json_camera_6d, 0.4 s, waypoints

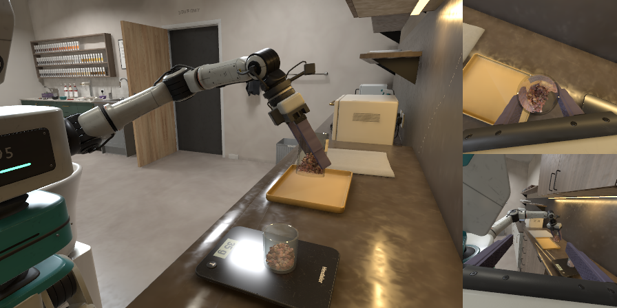R -376 -93 363, 73 -14 67, 68 20 -70, 128. L 207 15 674, 52 85 10, 2 11 -99, 64. Camera 339, -2 -96 -28
{"right": {"position": [-0.376, -0.093, 0.363], "rotation": [0.035, -0.970, -0.241, 0.681, 0.200, -0.705], "gripper": 0.128}, "left": {"position": [0.207, 0.015, 0.674], "rotation": [0.853, -0.521, -0.039, 0.022, 0.110, -0.994], "gripper": 0.064}}

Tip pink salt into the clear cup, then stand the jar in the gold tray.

{"right": {"position": [-0.376, -0.093, 0.363], "rotation": [0.035, -0.970, -0.241, 0.681, 0.200, -0.705], "gripper": 0.128}, "left": {"position": [0.246, 0.028, 0.761], "rotation": [0.800, -0.573, -0.177, -0.027, 0.261, -0.965], "gripper": 0.058}}
